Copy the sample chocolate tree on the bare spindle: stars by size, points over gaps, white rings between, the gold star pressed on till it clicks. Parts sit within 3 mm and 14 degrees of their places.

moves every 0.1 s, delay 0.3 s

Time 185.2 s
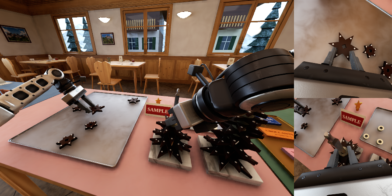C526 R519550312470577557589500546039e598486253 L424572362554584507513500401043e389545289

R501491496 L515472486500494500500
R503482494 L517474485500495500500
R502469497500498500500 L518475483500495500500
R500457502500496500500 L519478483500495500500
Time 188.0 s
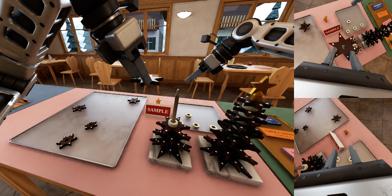C526 R547536358447576537557500582038e602513272 L499518315540584536566500425043e419510306

R519543494500495499500e511521495 L523500490500496500500
R515538494500496499500e508516496 L519501492501497500500
R510528496499497500500e505512496 L513502494
R505518498 L508502496
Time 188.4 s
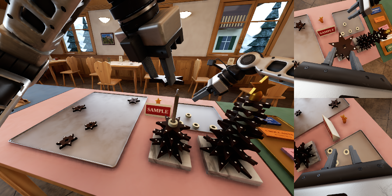C526 R558557355444576532549500587038e609524269 L512517310538584539572500431043e431504307

R501508500 L503501498
R500503500
hold
L500500500
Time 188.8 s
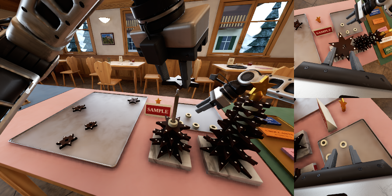C526 R561568354443577529546500589038e610528268 L517517308537584540573500432043e435503307

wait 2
R495506502 L499506500
R490512505 L498512499
R485519508 L498515500
R483521509 L499515500
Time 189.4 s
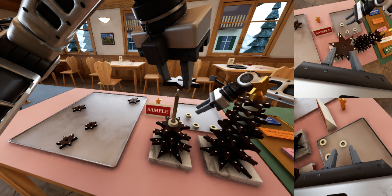C526 R561568354443577529546500589038e610528269 L517518308537584540573500432043e435503307

R487517507 L500516500
R492511504 L500520500
R496505502 L500529500
R498502501500500500462 L500538500
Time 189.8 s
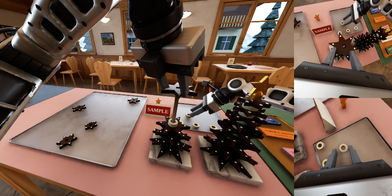C526 R555575357443577529546501589038e607531272 L517523308537584540573501432043e434506308

L500539500
L499534500e495516504
L500525500e496509502
R501499500 L500515499
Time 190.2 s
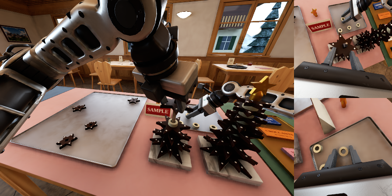C526 R553578358443577529546500589028e606533273 L517538308537584541573501432043e432514311

R501495500 L500507500
R500488500 L500502500499500500518
R499479500501502500500e501486498 L500500500
R498473500501504500500
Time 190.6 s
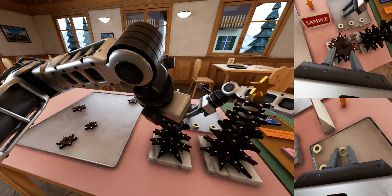C526 R553578358443577529546501589027e606532273 L517548308537584541573501432043e431518312

R497467500500505500500
R496464500499505500500 L499499500
R494462499500506500500 L496492497
R493462498500507500500e498478496 L491485496
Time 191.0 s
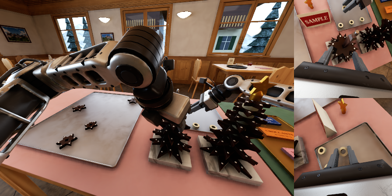C526 R553568358444577532550500587027e606526272 L517548308537584540573500432061e431518312

R493463498500507500500e496477497 L481478502500502500500
R490464497500506500500e495478497 L471474511500504500495
R489464496500506500500 L467481524500504500500
R489464494500506500500 L468491534500505500500
